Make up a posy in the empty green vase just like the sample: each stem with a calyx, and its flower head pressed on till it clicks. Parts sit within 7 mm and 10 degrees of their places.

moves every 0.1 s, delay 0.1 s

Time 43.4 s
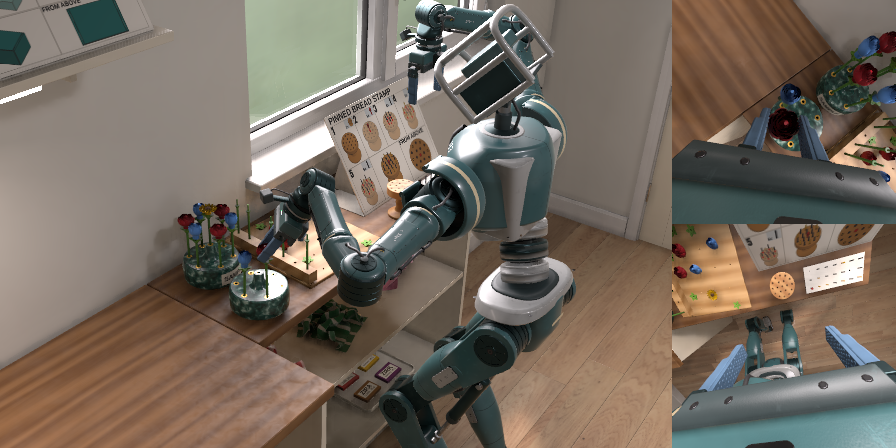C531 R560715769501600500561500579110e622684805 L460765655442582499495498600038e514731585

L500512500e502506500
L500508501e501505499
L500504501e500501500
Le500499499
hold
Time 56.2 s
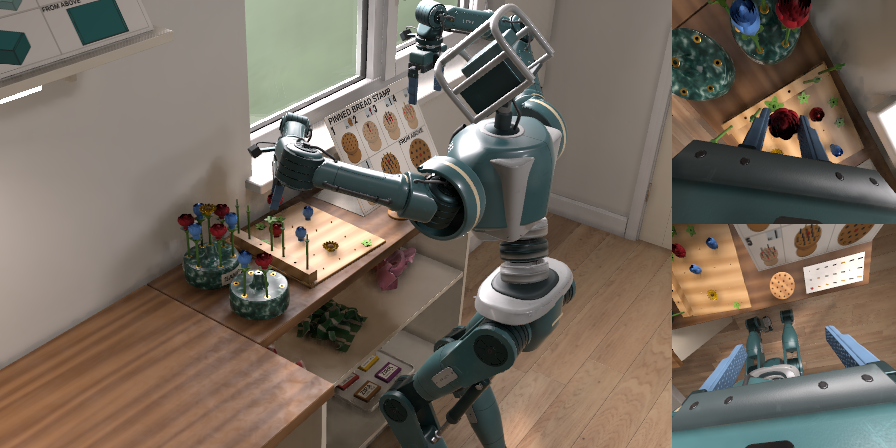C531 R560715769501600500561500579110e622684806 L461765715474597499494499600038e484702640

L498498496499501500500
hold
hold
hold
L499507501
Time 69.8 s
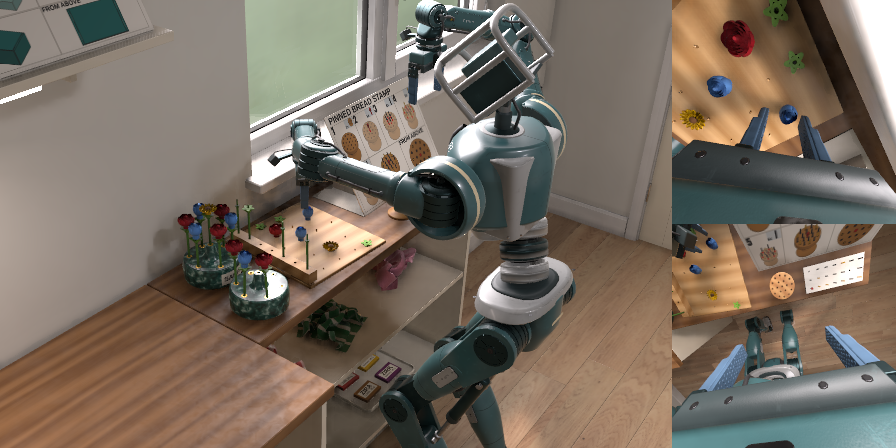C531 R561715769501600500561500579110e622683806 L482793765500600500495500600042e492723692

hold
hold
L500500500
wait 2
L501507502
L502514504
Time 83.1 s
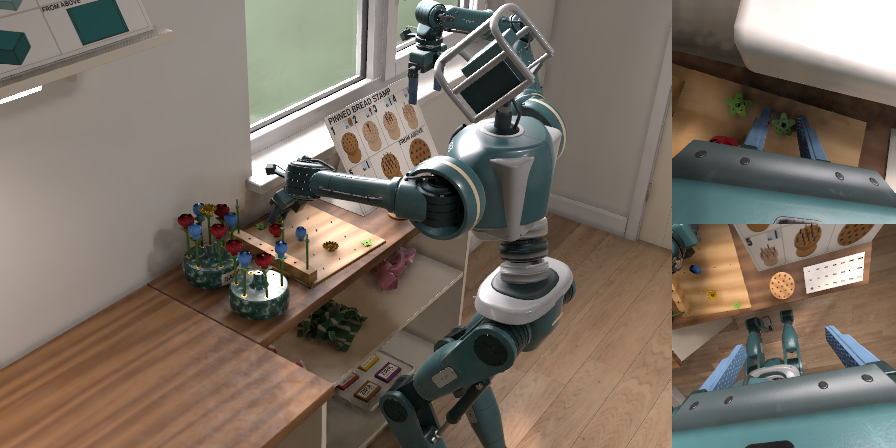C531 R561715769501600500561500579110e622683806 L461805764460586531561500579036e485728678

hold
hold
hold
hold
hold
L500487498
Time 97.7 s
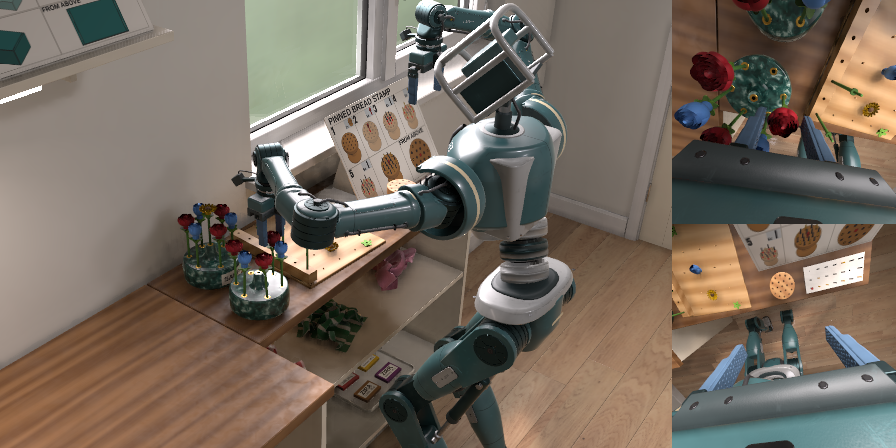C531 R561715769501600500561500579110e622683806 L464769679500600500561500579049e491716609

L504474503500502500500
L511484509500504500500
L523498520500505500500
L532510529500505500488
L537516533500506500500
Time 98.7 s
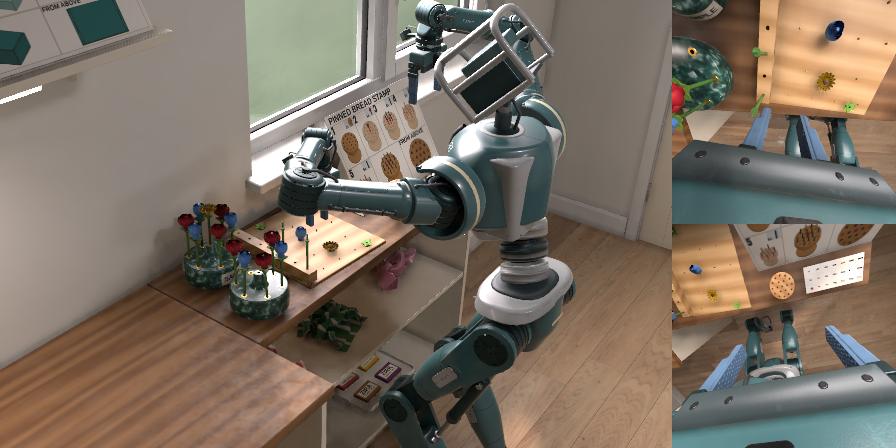C531 R561715769501600500561500579110e622683806 L495773707500600500574500567037e483708633

L538520533500505499500
L537520534501505499500
L537521533501506500500
L536522532501506500500
L532523530500505500500e506508548
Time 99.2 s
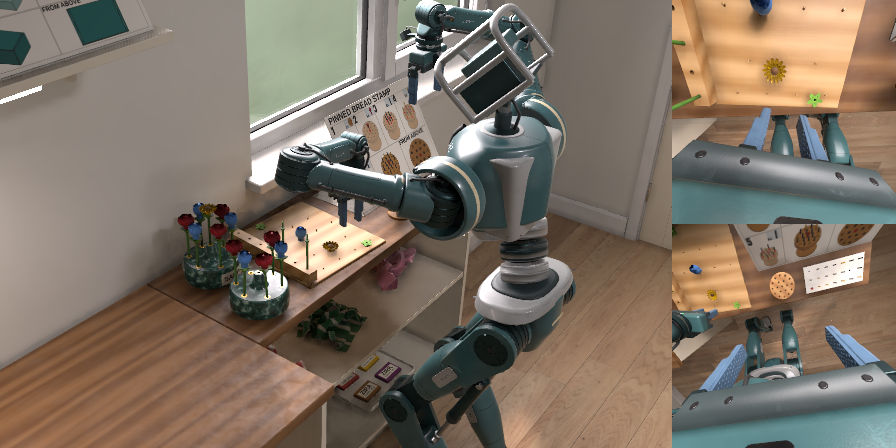C531 R561715769501600500561500579110e622683806 L516785725500600500581500559037e482711661

L525524523500505500500e507509539
L513524512501504499500
L504519503501502499500
hold
L500502500
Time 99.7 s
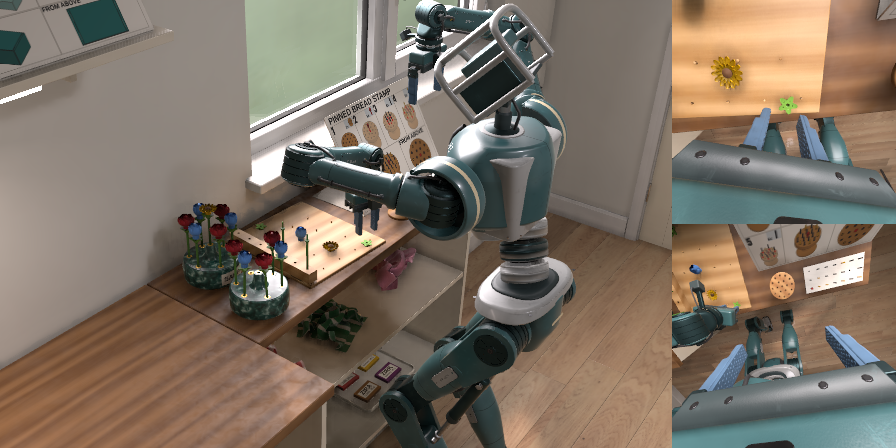C531 R560715769501600500561500579110e622684806 L523795731500600500584500554037e484716672

hold
hold
hold
L500503501500504500500
L501507503500509500500
L501511504500513500500
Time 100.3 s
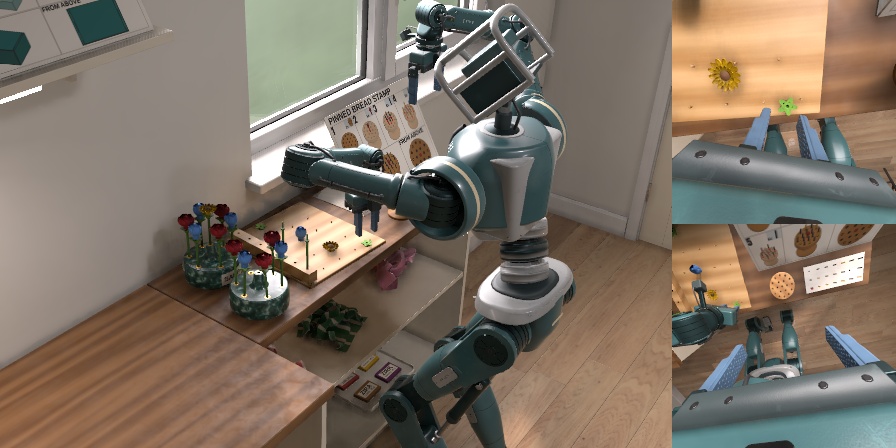C531 R561715769501600500561500579110e622684806 L523796732500600500587500550037e484716672

L500513504500516500500
L500514503500516500500
L501514501500515500500
L500514501501510500500
L500513501501505500500
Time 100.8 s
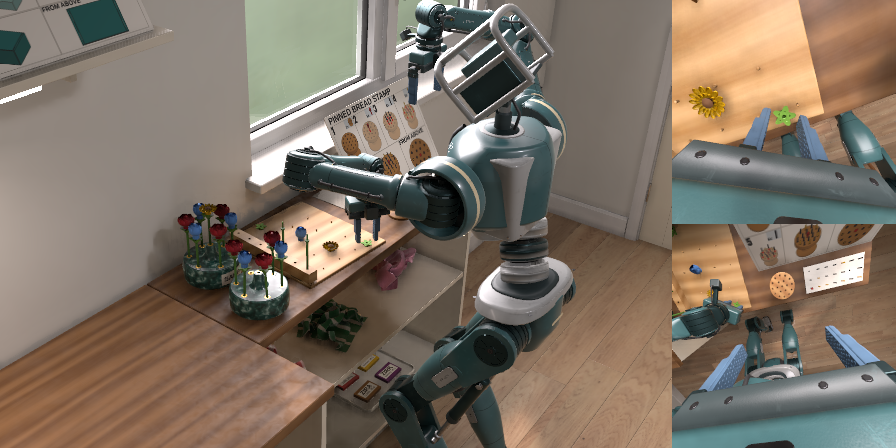C531 R561715769501600500561500579110e622684806 L523804733500600500597500524037e484720675

L500508500
hold
hold
L500500500500500500463
hold
hold
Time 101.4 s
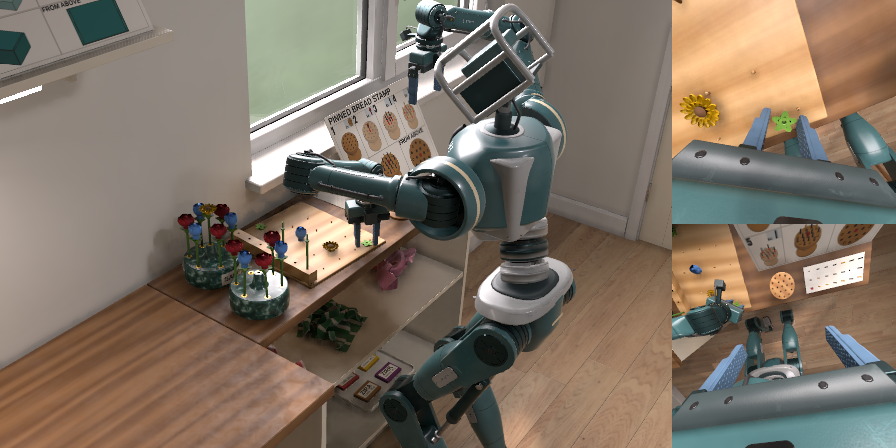C531 R561715769501600500561500579110e622684806 L523807733500600500598500522035e484722676

hold
hold
hold
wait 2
L499486499500498500500
L497471496500495500500
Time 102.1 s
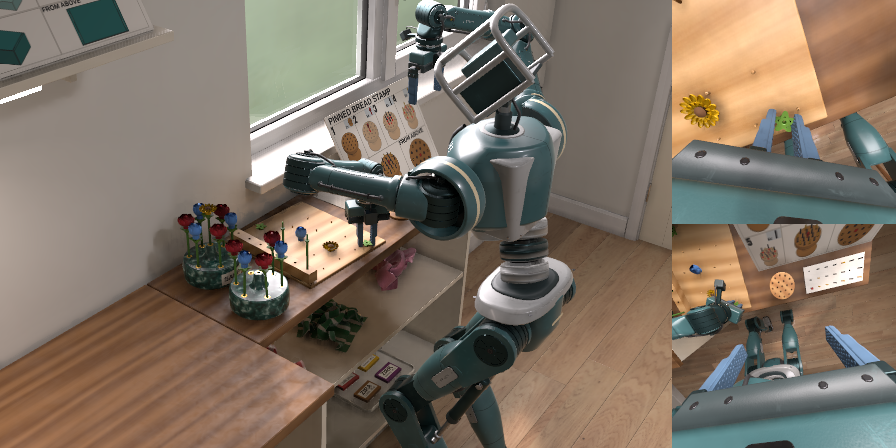C531 R560715770501600500561500579110e622684806 L523804733500600501597499523023e484721675

L491461490499491500500e497473482
L483457482499489500500e496472471
L476461475500488500500
L471467470500488500500
L467473467499488500500
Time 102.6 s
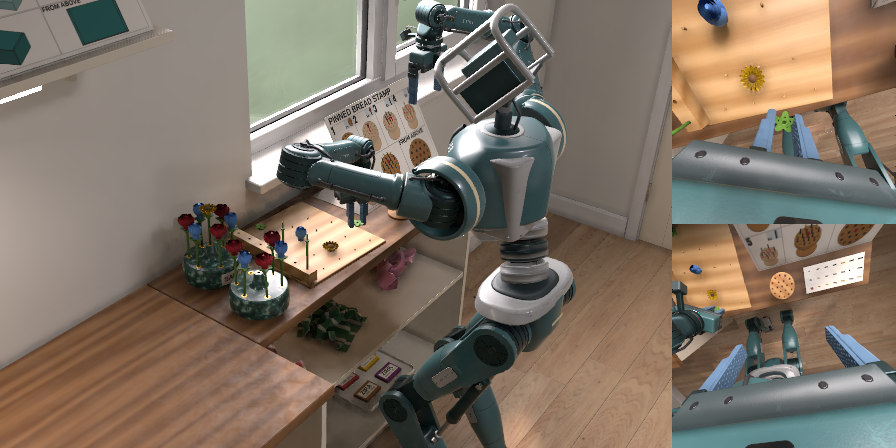C531 R561715769501600500561500579110e622684806 L513783722500600501591499542023e481709656

L466477465499489500500
L465479464499489500500
L464481463500489501500e508498449
L464482463500490501500e511499454
L465482465499490500500e512502459
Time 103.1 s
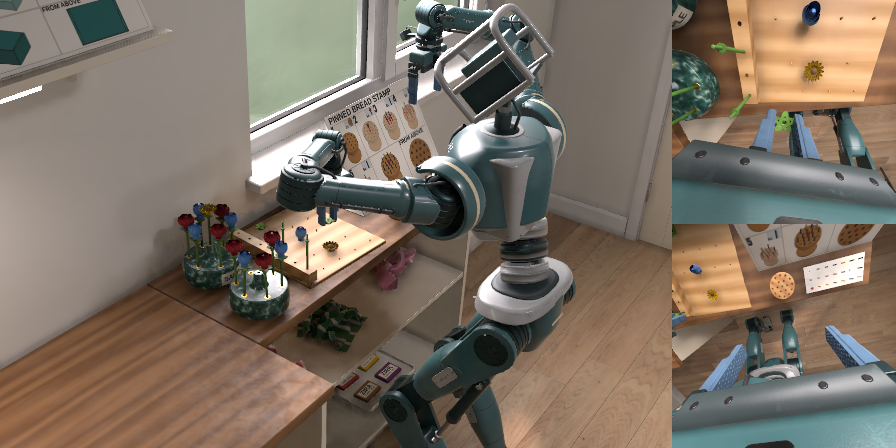C531 R561715769501600500561500579110e622684806 L495772704500600501581499559023e483708633

L471485471499492500500
L479490479499494500500
L489495490
hold
L499500500
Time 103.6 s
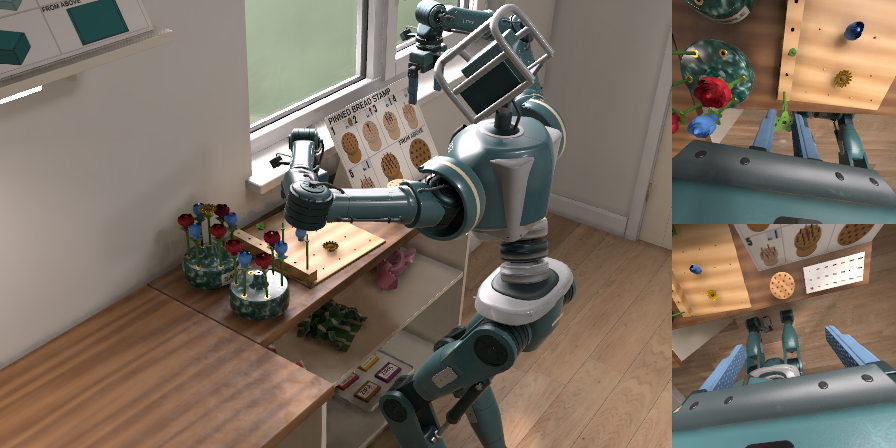C531 R561715769501600500561500579110e622684806 L484766693500600500574500567023e488710617

hold
hold
hold
L501507501
L502514501
L502518501
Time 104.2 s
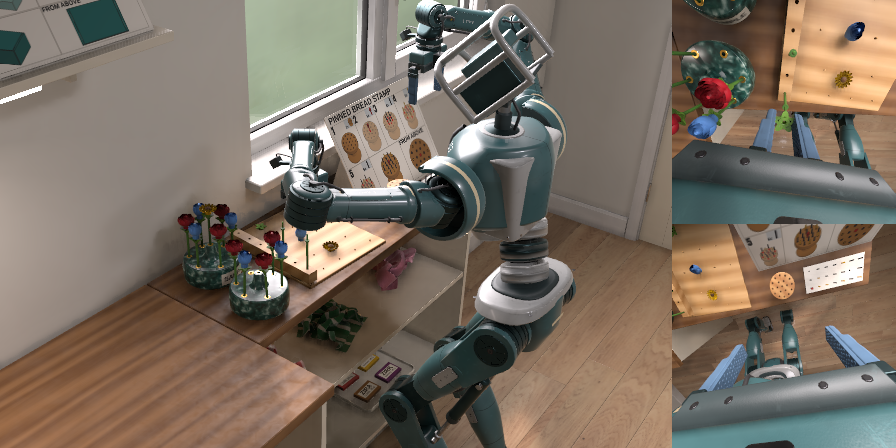C531 R561715769501600500561500579110e622684806 L484768693500600500574500567023e488711618

L501518500
L500518500
L500516500
L500510500
hold
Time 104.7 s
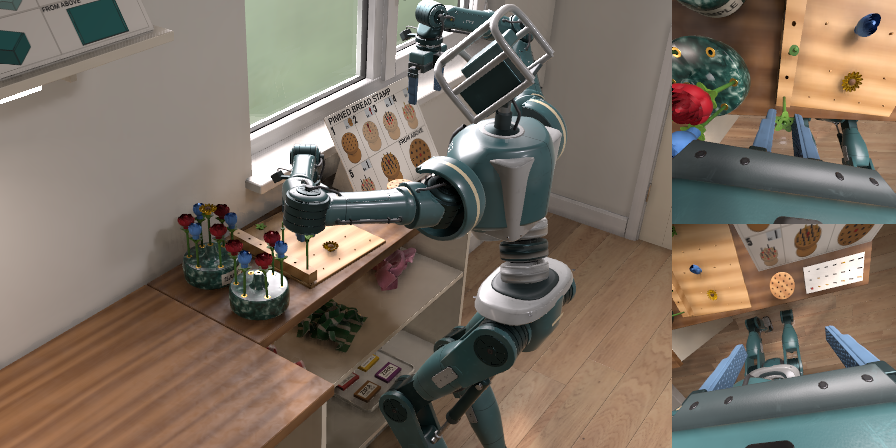C531 R561715769501600500561500579110e622684806 L484778693500600500574500567023e487714618

hold
hold
L500501500500500500512
hold
hold
hold
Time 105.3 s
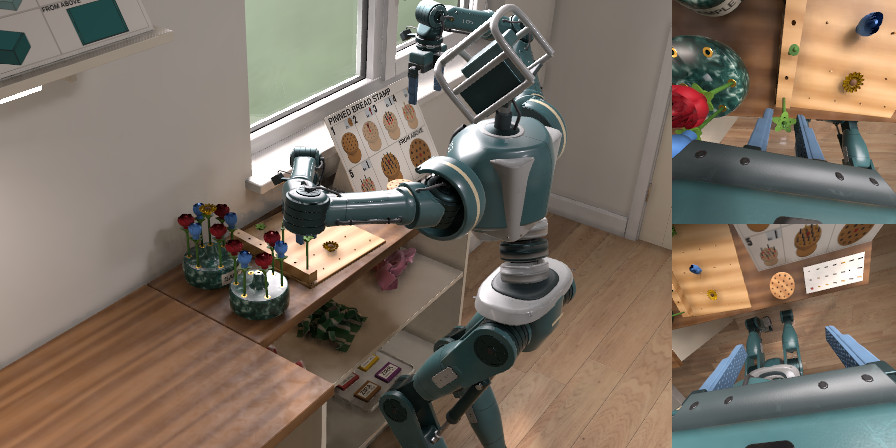C531 R561715769501600500561500579110e622684806 L484778693500600500574500567035e487714618

L500492500
L500480501
L503476508e499488508
L509482521e495483520
L515495532500500500519e491487533
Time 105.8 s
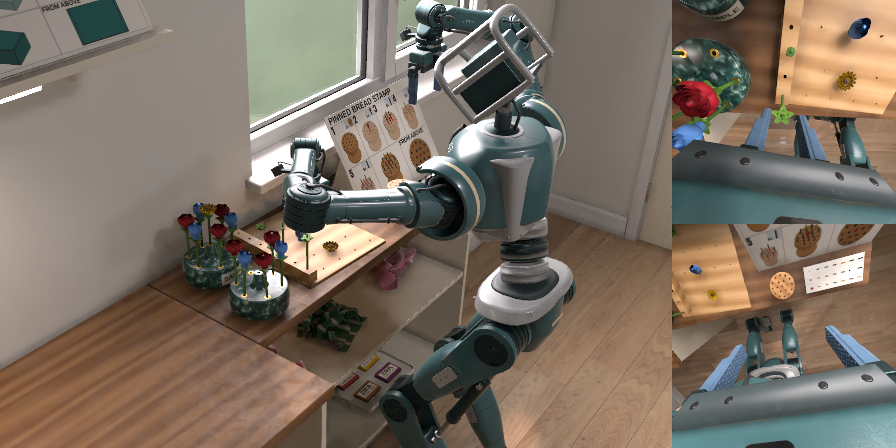C531 R561715769501600500561500579110e622684806 L485771694500600500574500567035e487711619

L518510539
L518521541
L518527540
L516532536
L514538530
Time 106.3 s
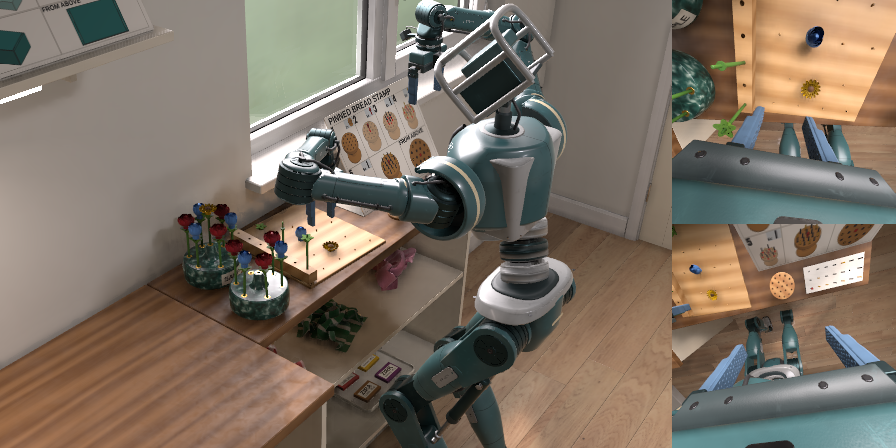C531 R561715769501600500561500579110e622684806 L495779717500600500574500567054e481710647

L510538521e498514530
L505532512e499512518
L501522505e499510508
Le500503503
L500502500
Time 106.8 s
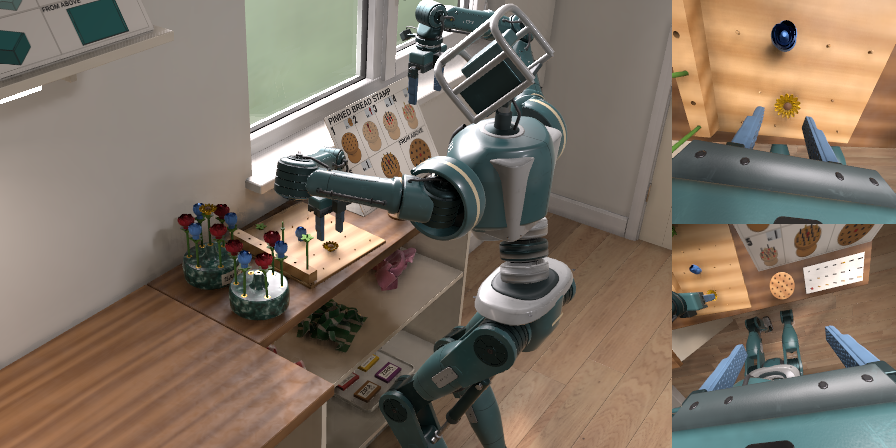C531 R561715769501600500561500579110e622683806 L499795725500600500574500567054e480715656

hold
hold
hold
hold
L500510502
L501521504
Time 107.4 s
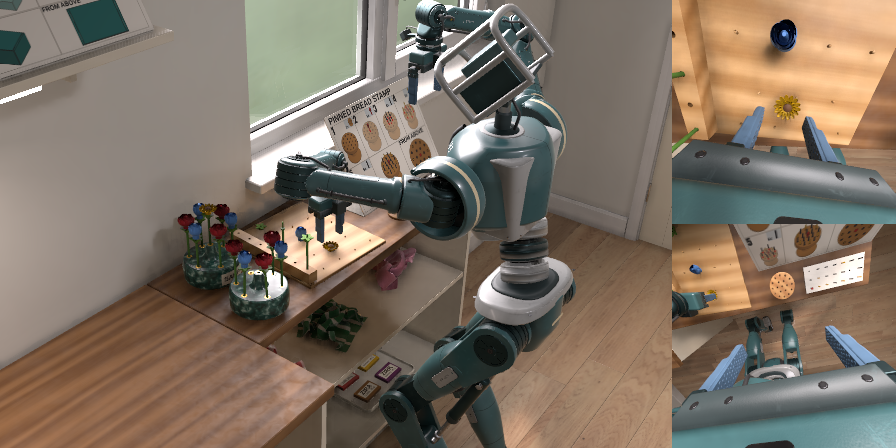C531 R561715769501600500561500579110e622684806 L499795725500600500574500567054e480715656

L501523504
L500519502500499500500
L500511500
hold
hold
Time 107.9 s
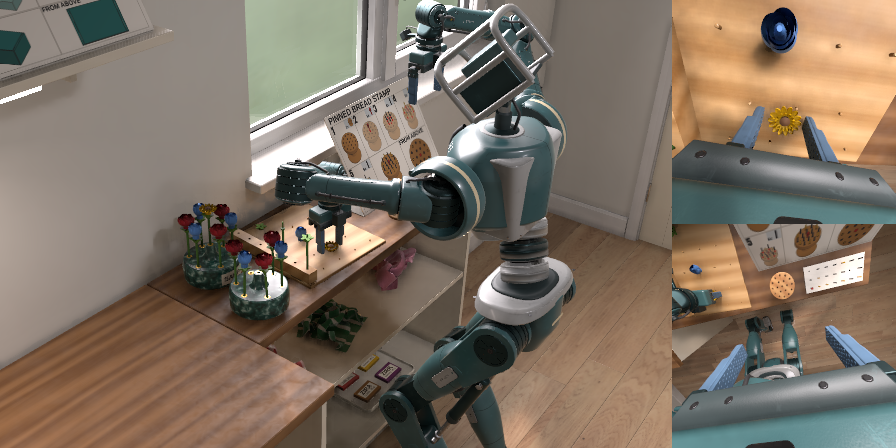C531 R561715769501600500561500579110e622684806 L499805726500600500573500568054e480720660

L500500500500500500460
L500500500500500500460
L500500500500500500460
L500500500500500500460
L500500500500500500490
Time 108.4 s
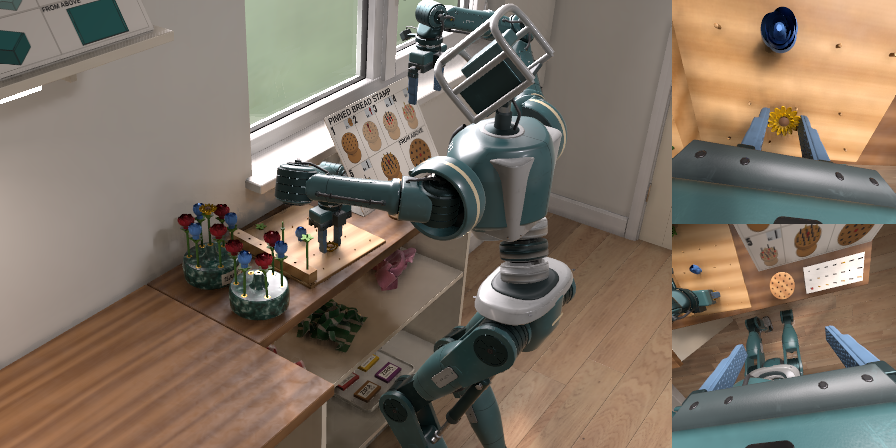C531 R561715769501600500561500579110e622684806 L499805726500600500573500568040e480720660

L500500500500500500490
L500500500500500500490
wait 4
L500487499
L499473498
L496462493
L494456485
L490457476
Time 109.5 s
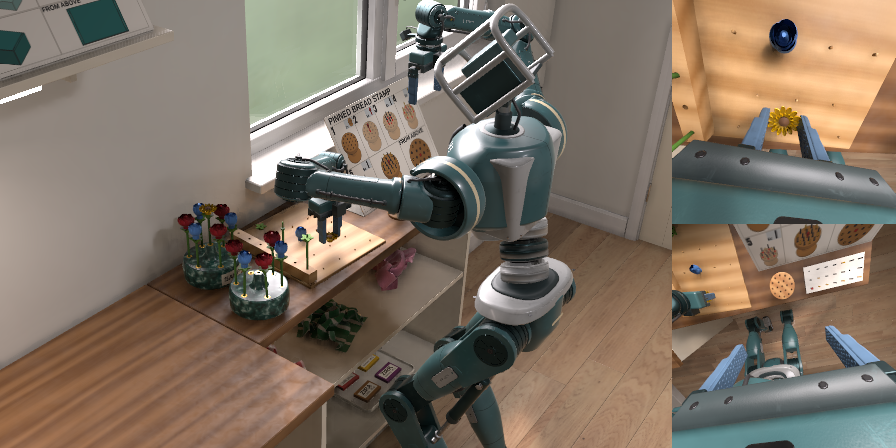C531 R561715770501600500561500579110e622684806 L498795725500600501573500568039e480716656

L487462470
L485467465e506488457
L484471461499501500500e509490456
L483474459
L483477460
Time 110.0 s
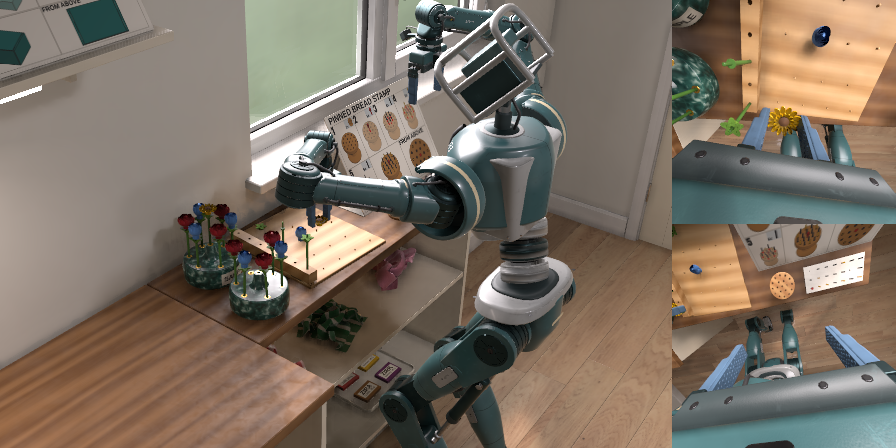C531 R561715769501600500561500579110e622684806 L491774708500600501574500568039e483708633

L485481467
L490487477
L495493488
hold
hold
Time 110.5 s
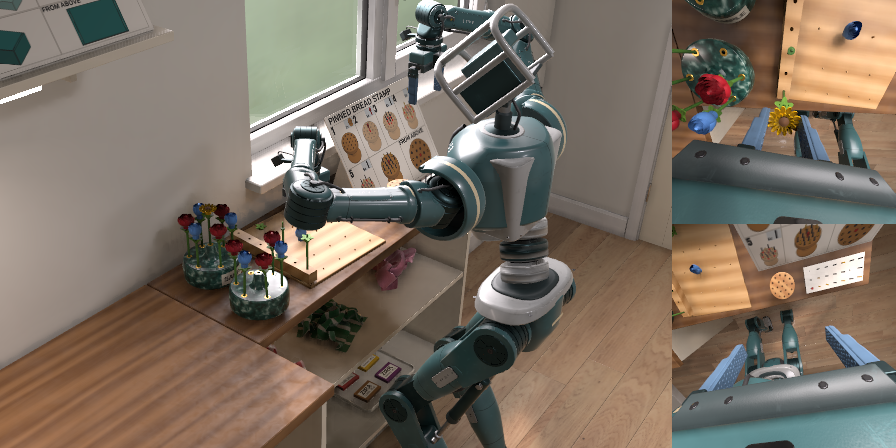C531 R561715769501600500561500579110e622684806 L485765692500600500574500567039e488709617

hold
hold
L500506501
L500513501
L500516501
L500517500
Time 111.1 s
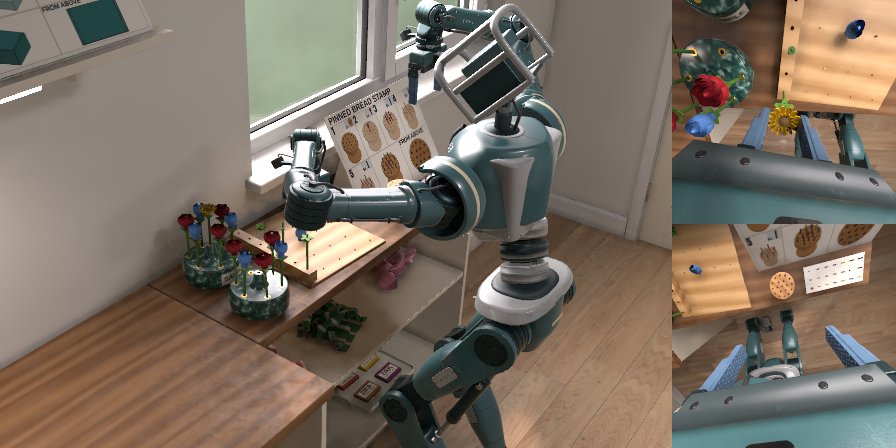C531 R561715769501600500561500579110e622684806 L485768693500600500574500567039e488710618

L500517500
L500515500e499503501
L500512499
L500509499
hold
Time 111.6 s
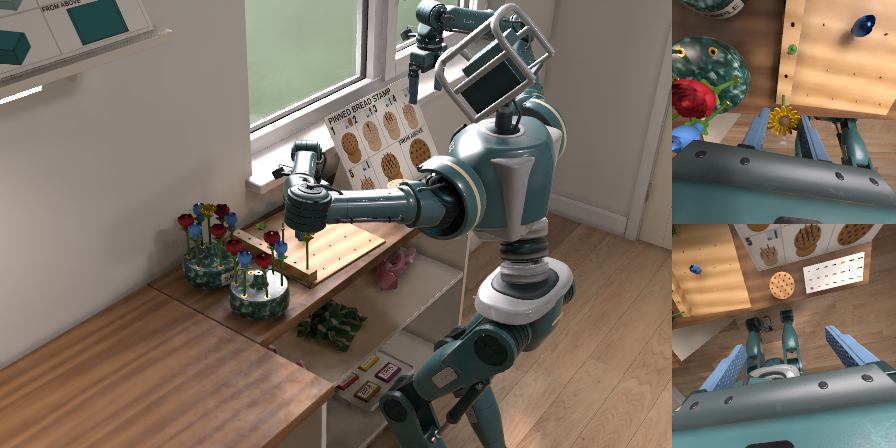C531 R561715769501600500561500579110e622683806 L485774693500600500574500567039e487712618

hold
L500493499
L500478499
L499461499
L499451499e505481498
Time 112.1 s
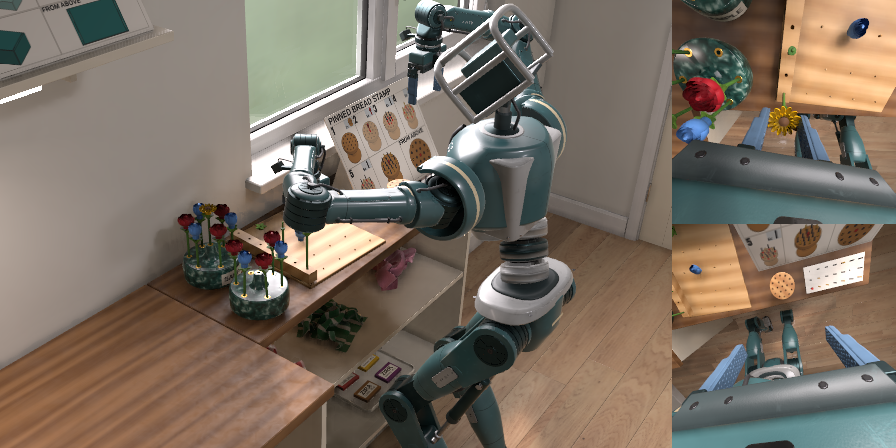C531 R560715769501600500561500579110e622684806 L484768693500600500574500567039e488711618

L498448497
L495448496
L491451492
L487452488
L481457483
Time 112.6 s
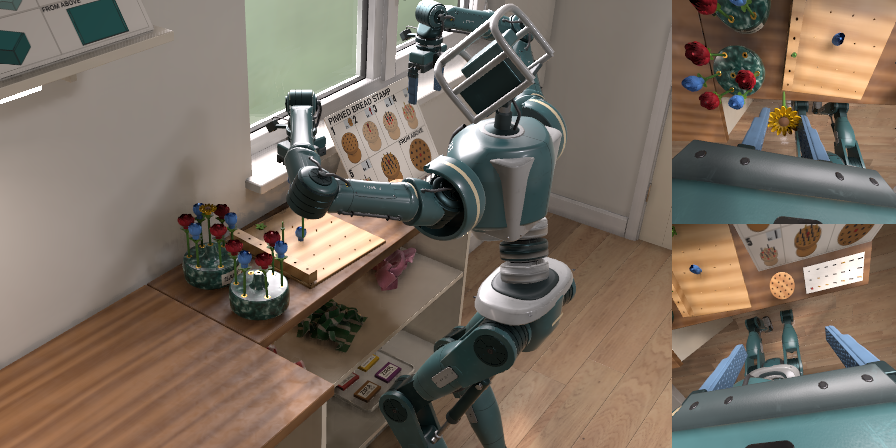C531 R561715769501600500561500579110e622684806 L480737689500600500574499568039e491702617

L475465478e506493493
L468477472e506498490
L464490468e504506488
L465508469500500501500e503513486
L470525473e503517485
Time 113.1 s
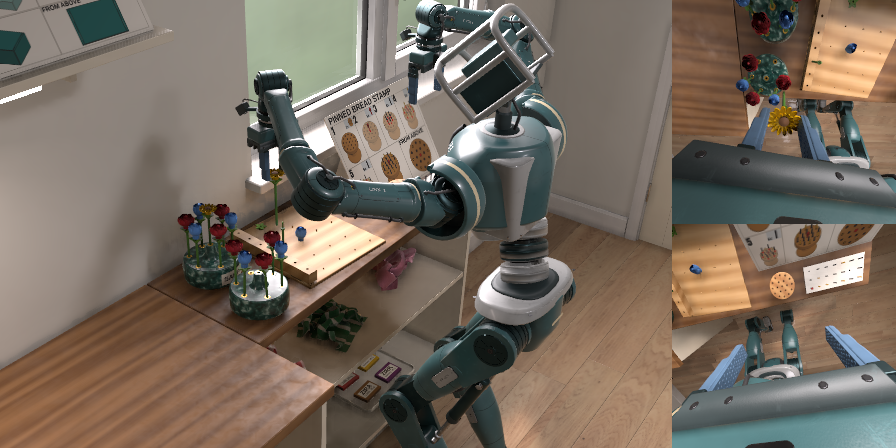C531 R561715769501600500561500579110e622684806 L465726675501600501574499568039e493701613

L478538481e503519486
L486544489e503517488
L493539494
L498529498
L500515500
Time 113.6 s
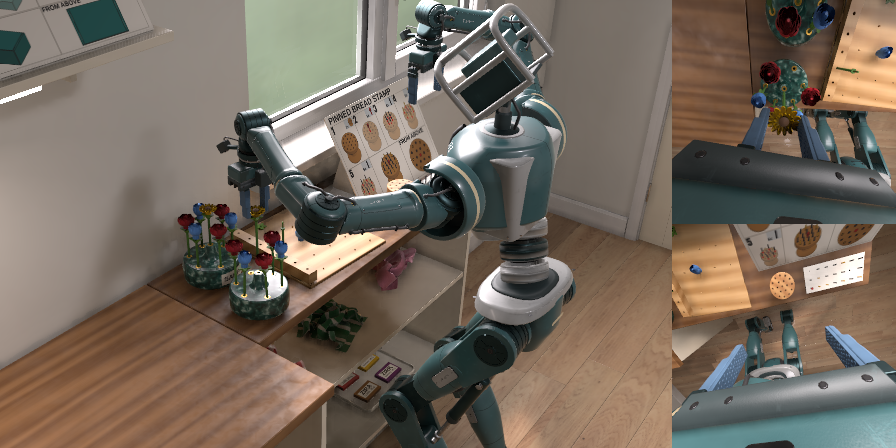C531 R561715769501600500561500579110e622684806 L456746667500600500574500567039e495710606

L500504500
hold
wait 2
L501505501
L501510502
L500515501
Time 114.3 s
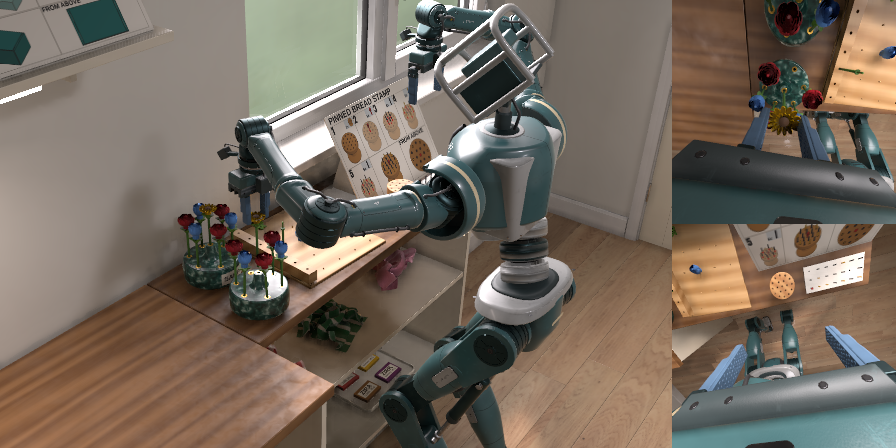C531 R561715769501600500561500579110e622684806 L457749668500600500574500567039e495712605

L500518500
L500518500
L500515500
L500513500
L500511500
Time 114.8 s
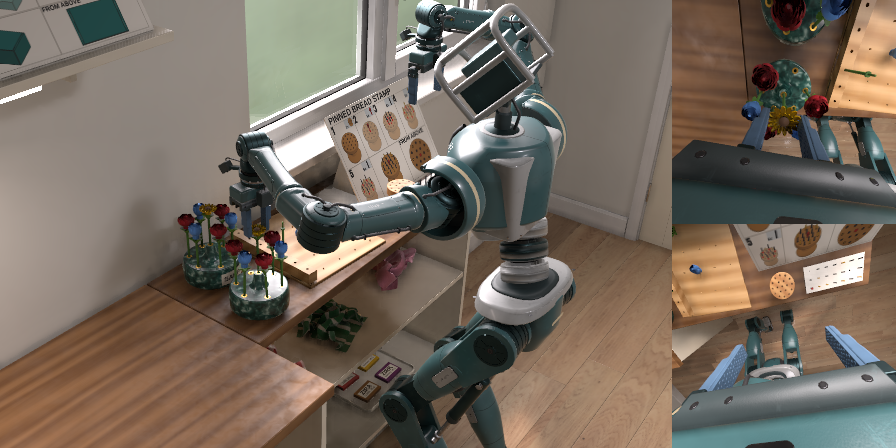C531 R561715769501600500561500579110e622684806 L457759668500600500574500567039e495715604

L500507500
hold
L500500500
hold
L500500500500500500512
hold
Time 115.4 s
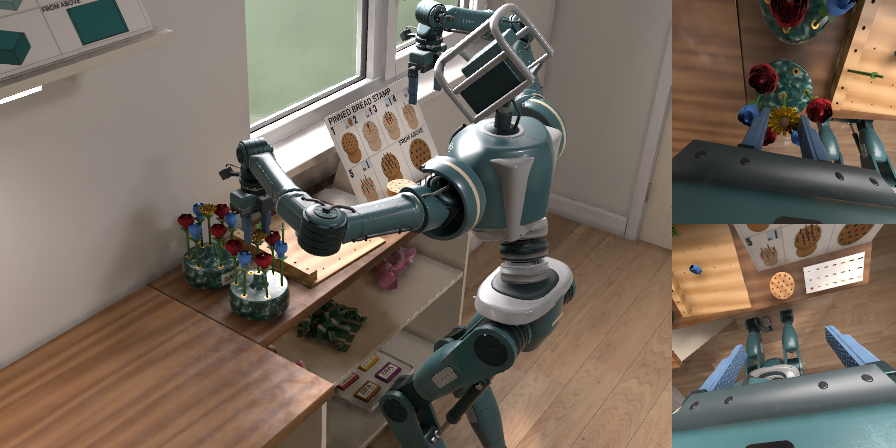C531 R561715769501600500561500579110e622684806 L457762668500600500574500567039e495716604

hold
hold
L500498500
L500489501
L499482504501501501500
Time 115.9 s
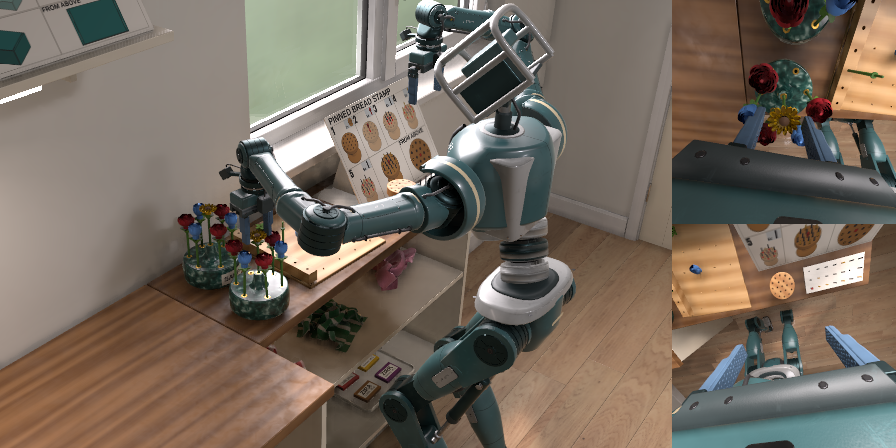C531 R561715769501600500561500579110e622684806 L457761668500600500574500567051e495716604

L498485519504503502500
L497493535506504503486
L496502546506505504500
L496508551507505504500e487488527
L496511552507505504500e487491529
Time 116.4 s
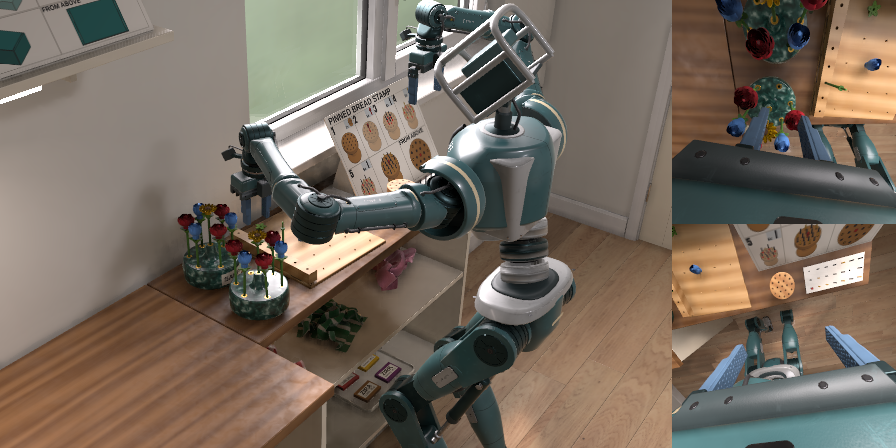C531 R561715769501600500561500579110e622684806 L455756682495600508578499563038e491712611

L496512553507505505500e487496530
L496514553507504504500e487499533
L496515552507504504500e489499533
L496516552507505504500
L496517552507505504500
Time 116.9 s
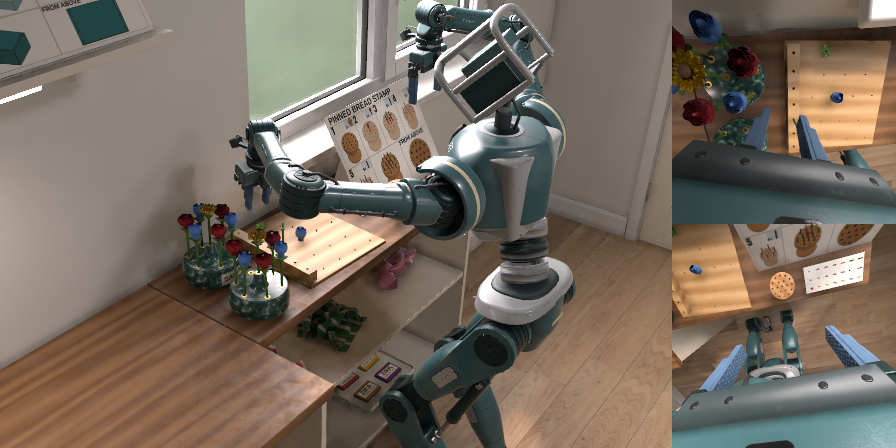C531 R561715769501600500561500579110e622684806 L453764714489597522584498555037e483709633

L495519551507505504500
L495522550507505505500
L496525548507505505500
L496528545507505505500
L496534541508505505500
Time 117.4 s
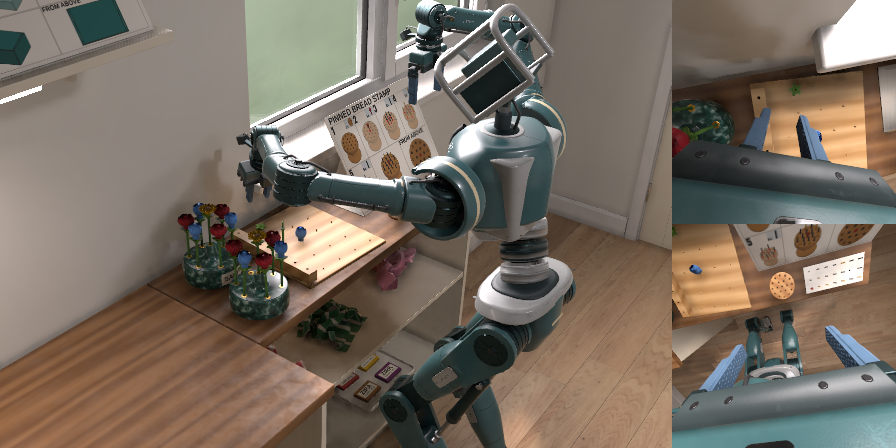C531 R561715769501600500561500579110e622684806 L451776741484592535589498546037e480716652

L497538534508505505500
L498535521507504504500
L498527509505503503500
L499515502
hold
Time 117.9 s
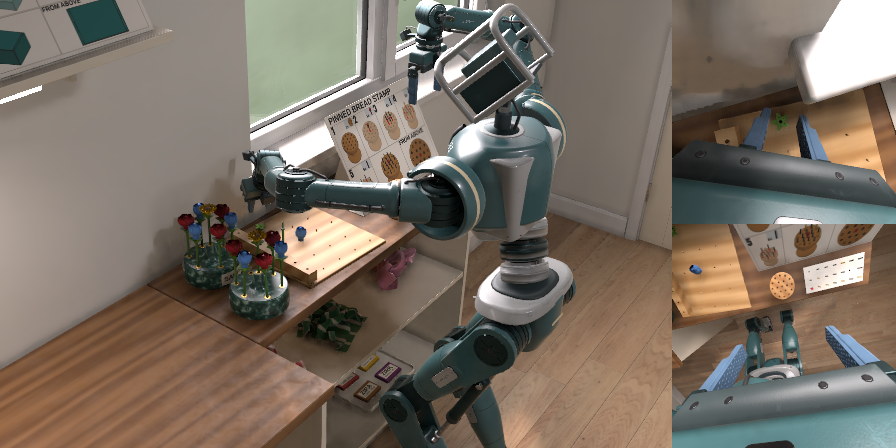C531 R561715769501600500561500579110e622684806 L450793754481587546592500539037e480726659

hold
hold
hold
hold
L500513501
L500526501e501509507
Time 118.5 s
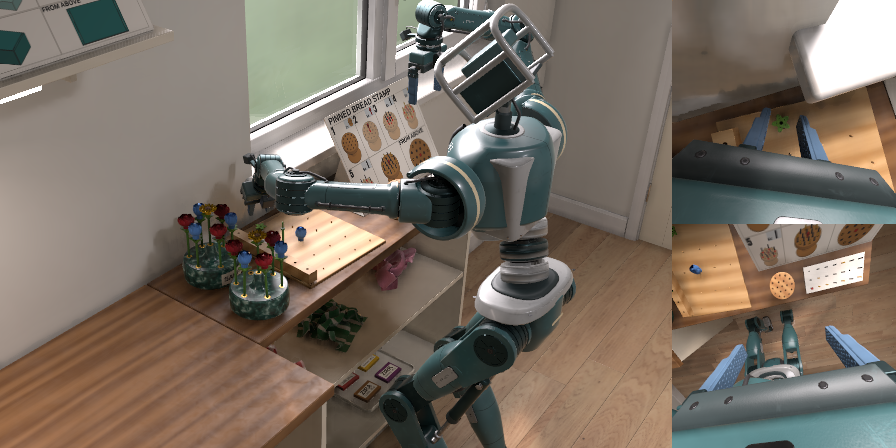C531 R561715769501600500561500579110e622684806 L450794754481587546592500539037e480726659

L500529501
L500522501
L501513500
hold
hold
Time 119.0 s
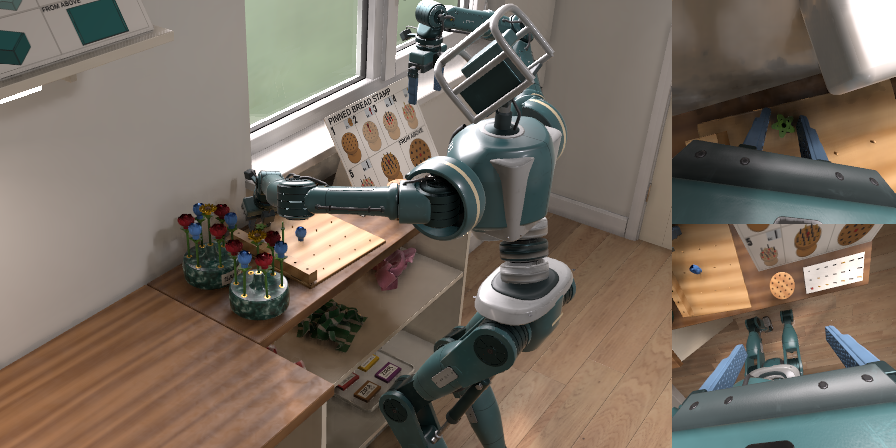C531 R561715769501600500561500579110e622684806 L450806754481587546592500539037e481731662

L500500500500500500463
hold
hold
L500500500
hold
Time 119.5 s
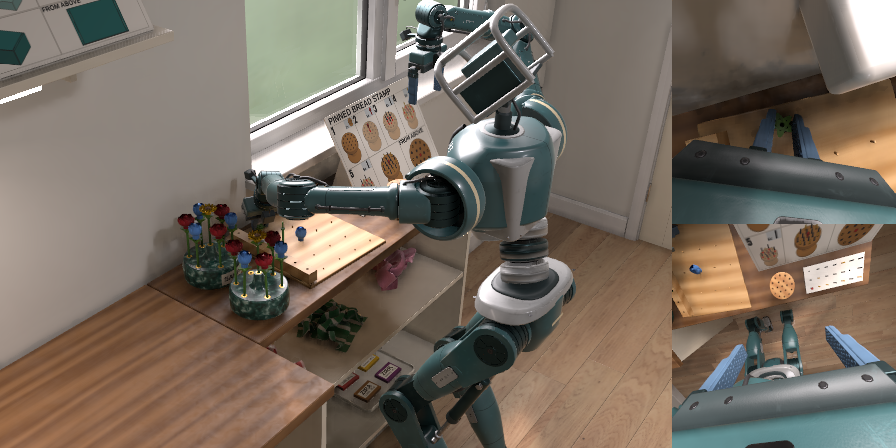C531 R561715769501600500561500579110e622684806 L450806754481587546592500539023e481731662

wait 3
L500488498500498500500
L501475496500496500500
L504465487500492500500
L508462477500489500500
L511464468500488500500
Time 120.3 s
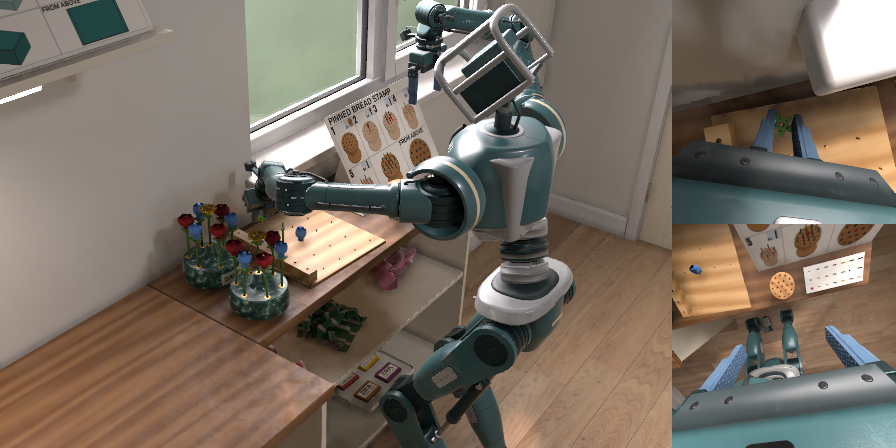C531 R561715770501600500561500579110e622684806 L451796752477586545589500545023e480725657

L514470463499488499500
L515473461499488499500
L515475460499489500500
L516477458500489500500
L516478458500489500500e510490462
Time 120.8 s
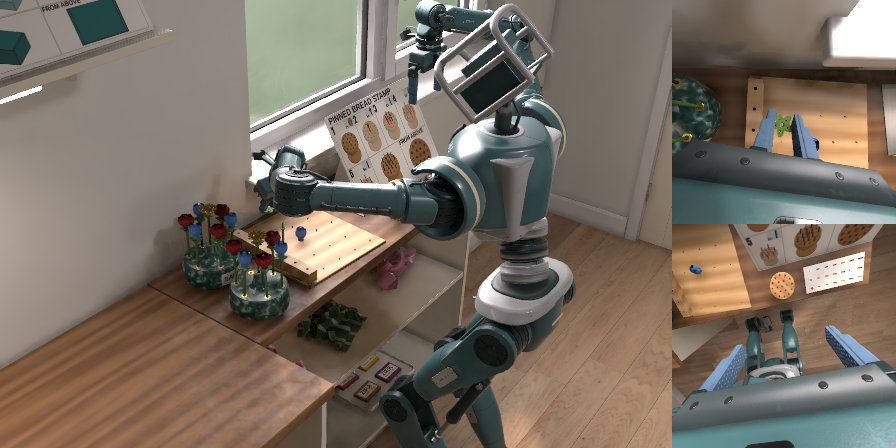C531 R561715769501600500561500579110e622684806 L458779732468586539577500564023e481715637

L516478458499489500500
L516479459499490499500
L513484467499492499500
L509488476499494500500
L504494488500496500500
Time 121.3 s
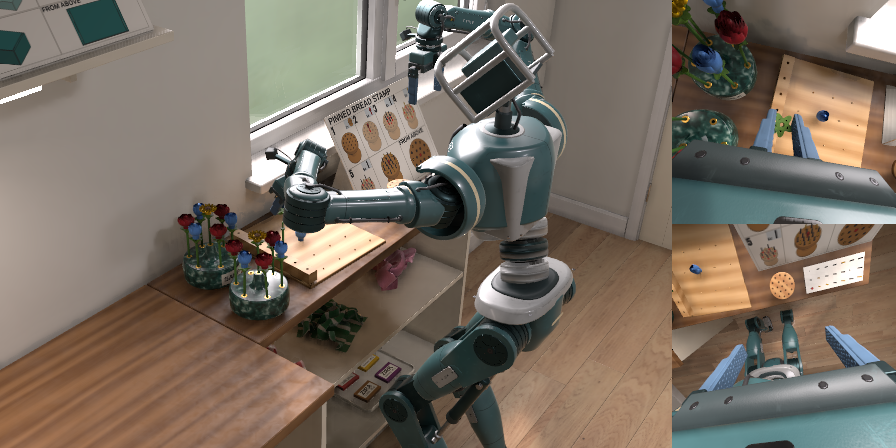C531 R561715769501600500561500579110e622683806 L466767710461586532563500577023e488712618

hold
hold
hold
hold
L500507502
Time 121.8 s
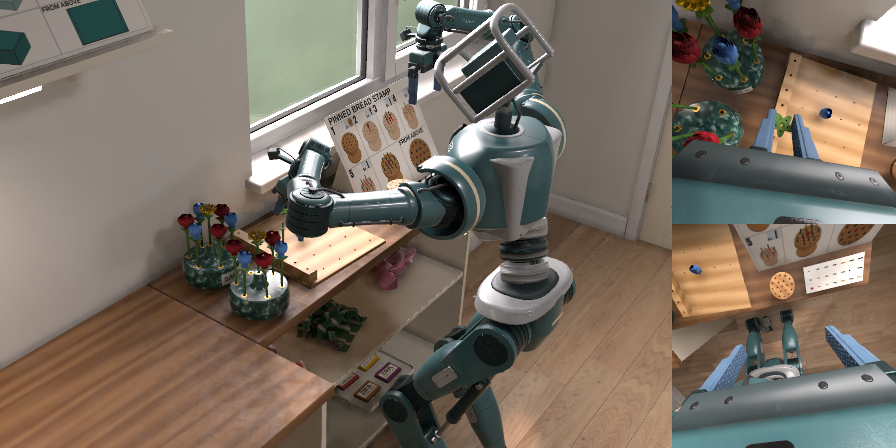C531 R561715769501600500561500579110e622683806 L467765707460586531560500580023e489712615

L500514503
L500517503
L500517501
L500517500
L500517500
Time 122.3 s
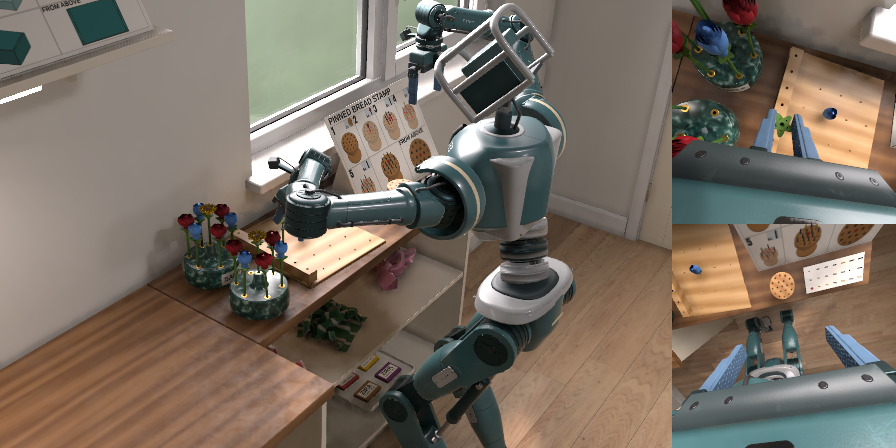C531 R561715769501600500561500579110e622683806 L467773708460586531561500580023e488714617

L500510500
hold
hold
L500501500500500500512
hold
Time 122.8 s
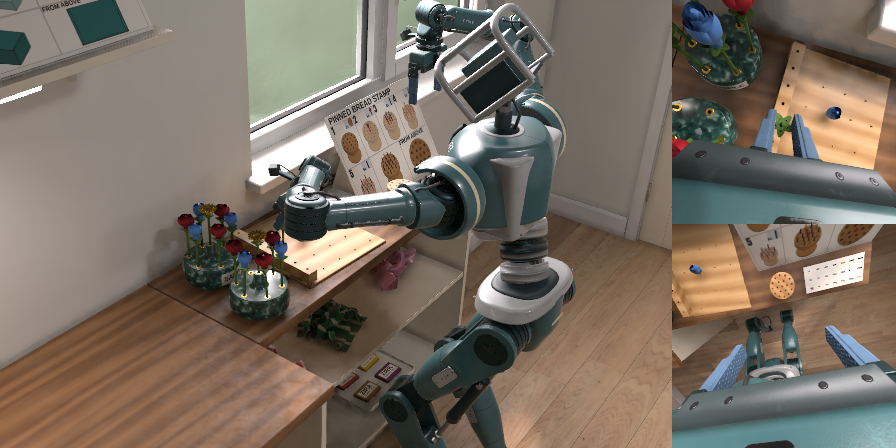C531 R561715769501600500561500579110e622683806 L467777708460586531561500580024e487716617

hold
hold
L500499500
L500492501499500499500
L501482502498500497500
L505481512495500494500e495483519
